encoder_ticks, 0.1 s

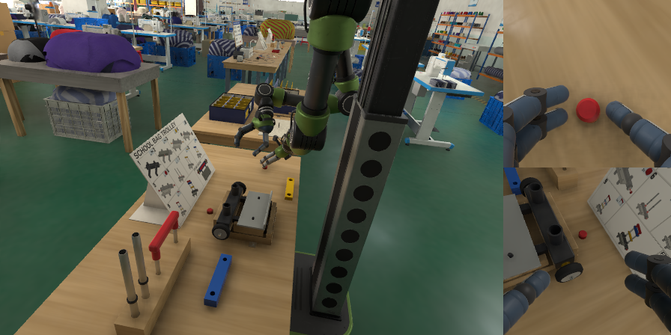R joints -7 -29 125 50 -104 17, 301 -32 214, 41 62 -67, 90 -38 20, 67, tips 0 -43 145, 12 42 147, -12 42 147. L joints -84 9 61 -16 -27 138, 238 -274 29, 65 -15 -75, -46 -86 -23, 33, tips 0 26 145, 12 -25 147, -12 -25 147. Torso joints 707. Base. Camera 137 957 685, 12 -87 -49, -98 -18 7
1965,1716,3467,2617,869,2244,67,0,-43,145,12,42,147,-12,42,147,1096,2147,2746,1863,1737,3619,33,0,26,145,12,-25,147,-12,-25,147,707,0,0,2048

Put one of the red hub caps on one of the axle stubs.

1965,1716,3467,2618,869,2244,67,0,-42,145,12,42,147,-12,42,147,1105,2163,2703,1861,1767,3618,34,0,26,145,12,-25,147,-12,-25,147,707,0,0,2048
